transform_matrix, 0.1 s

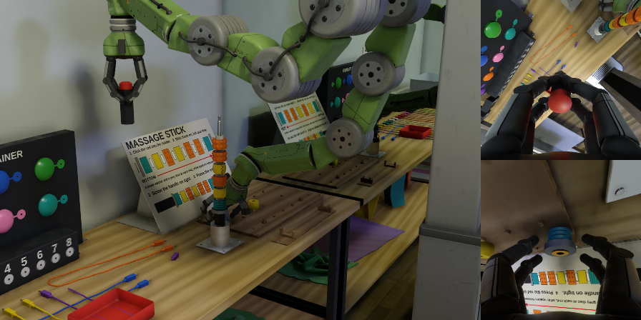R 609 -291 760, 56 -26 -78, 42 91 0, 66, tips 18 -41 147, 18 41 147, -18 40 147, -18 -40 146. L 636 88 1177, 0 0 -100, -84 -54 0, 0, tips 18 7 146, 18 -7 146, -18 -9 146, -18 6 145. Base. Camera -235 1155 1414, 45 -85 -28, -88 -47 0
right matrix: -0.712 0.418 0.563 0.609 0.328 0.908 -0.259 -0.291 -0.620 0.001 -0.785 0.760; gripper: 0.066; thumb: 0.018 -0.041 0.147; index: 0.018 0.041 0.147; middle: -0.018 0.040 0.147; ring: -0.018 -0.040 0.146
left matrix: 0.543 -0.840 0.001 0.636 -0.840 -0.543 -0.004 0.088 0.004 0.002 -1.000 1.177; gripper: 0.000; thumb: 0.018 0.007 0.146; index: 0.018 -0.007 0.146; middle: -0.018 -0.009 0.146; ring: -0.018 0.006 0.145
base: 0.000 0.000 0.000

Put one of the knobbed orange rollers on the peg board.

right matrix: -0.713 0.418 0.563 0.605 0.329 0.908 -0.259 -0.289 -0.620 0.001 -0.785 0.778; gripper: 0.065; index: 0.018 0.040 0.147; middle: -0.018 0.041 0.147; ring: -0.018 -0.041 0.146
left matrix: 0.543 -0.840 0.001 0.636 -0.840 -0.543 -0.005 0.088 0.004 0.002 -1.000 1.178; thumb: 0.017 -0.002 0.142; index: 0.020 0.008 0.138; middle: -0.016 0.004 0.140; ring: -0.016 -0.008 0.138
